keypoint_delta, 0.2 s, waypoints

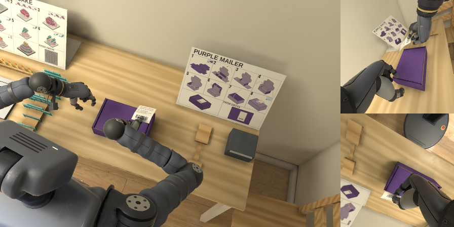R -27 1095 505, 46 38 81, -18 92 -33, 0, tips 15 38 124, 17 50 125, 6 45 66, -10 42 59, -21 41 53. L -252 1097 562, 14 98 -10, -92 10 -38, 20, tips 15 -23 124, 15 -72 125, 6 -43 73, -10 -40 66, -21 -39 59. Base. Camera 1265, 8 89 44, 100 -9 0

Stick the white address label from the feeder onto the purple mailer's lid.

R459512511500500500500500500t501506498i500497499m500500500r500500500l500500500 L533508512497500512492501496t500501500i500501500m500499501r500500501l501500500 B500500500
